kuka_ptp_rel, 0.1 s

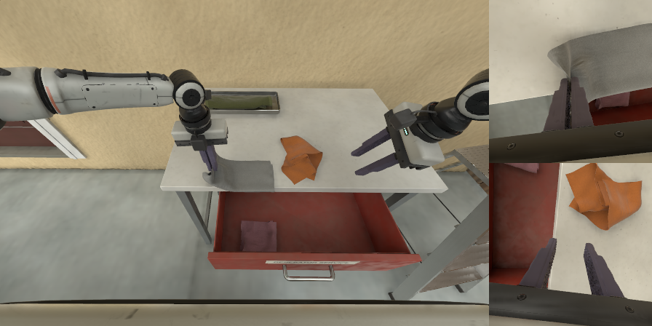R joints 81 75 -83 115 85 -72 -49, 458 -310 932, 26 17 -95, 97 -3 26, 45. L joints 93 27 -106 89 94 -71 61, 496 100 866, 2 -7 -100, 0 -100 7, 4. Torso joints 367. Base. Head 0 52. Camera 145 0 1329, 62 0 -79, 0 -100 0

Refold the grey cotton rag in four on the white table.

R: PTP_REL {A1 0.02, A2 -0.08, A3 0.01, A4 0.00, A5 -0.02, A6 -0.05, A7 0.08}
L: PTP_REL {A1 0.63, A2 -1.33, A3 0.31, A4 -0.67, A5 0.43, A6 -1.21, A7 0.62}
L: GRIP(0.0)
